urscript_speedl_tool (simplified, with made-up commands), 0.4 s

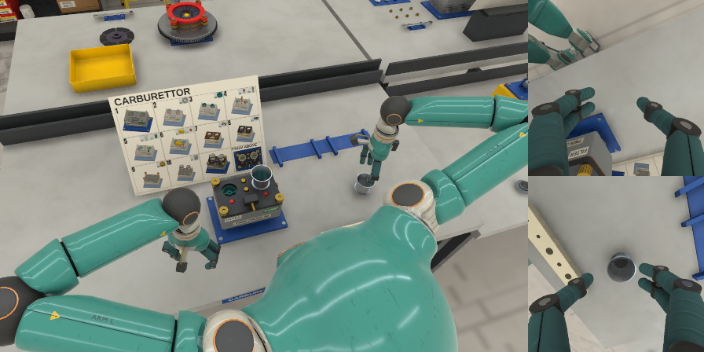R 354 821 648, 0 100 -2, 9 2 100, 63, tips 0 -41 145, 12 40 147, -12 39 147. L -123 819 359, 0 100 -1, -99 0 12, 59, tips 0 38 145, 12 -37 146, -12 -38 146. Base. Camera 932, 5 80 60, 100 -6 0

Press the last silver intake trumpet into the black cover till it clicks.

right: speedl(in_tool([-0.034, 0.011, 0.057, 0.01, 0.00, 0.05]), a=5)
right: rq_move(126)
right: set_thumb([0.000, 0.000, 0.000])
right: set_index([0.000, 0.000, 0.000])
right: set_middle([0.000, 0.000, 0.000])
left: speedl(in_tool([0.000, 0.000, 0.000, 0.00, 0.00, 0.00]), a=5)
left: rq_move(136)
left: set_thumb([0.000, 0.000, 0.000])
left: set_index([0.000, 0.000, 0.000])
left: set_middle([0.000, 0.000, 0.000])
set_base([0.000, 0.000, 0.000])
